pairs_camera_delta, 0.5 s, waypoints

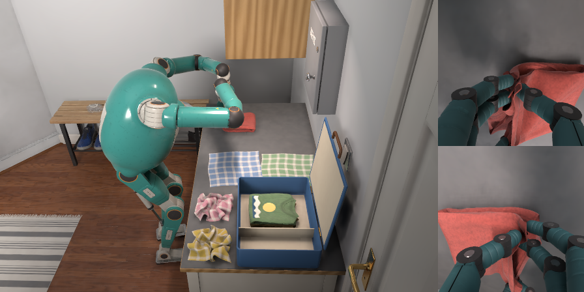R 54 -132 2065, 19 70 69, -98 11 16, 0, tips 0 4 142, 12 26 145, -12 11 151. L 59 -205 2163, 17 83 53, 98 -10 -17, 1, tips 0 13 145, 12 -5 146, -12 -5 146. Base. Camera 1187, -4 -80 -59

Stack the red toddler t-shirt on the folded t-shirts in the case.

R: position x=-4 y=+2 z=+2 rotation rx=-1.3 ry=+1.2 rz=-0.7 grip=+61 thumb thumb_x=+0 thumb_y=-44 thumb_z=+3 index index_x=+0 index_y=+13 index_z=+2 middle middle_x=+0 middle_y=+27 middle_z=-4 | L: position x=-1 y=+0 z=+0 rotation rx=+0.2 ry=-0.2 rz=-0.7 grip=-1 thumb thumb_x=+0 thumb_y=-20 thumb_z=-10 index index_x=+0 index_y=+16 index_z=-8 middle middle_x=+0 middle_y=+15 middle_z=-7 | base forward=+0 left=+0 turn_left=+0.0
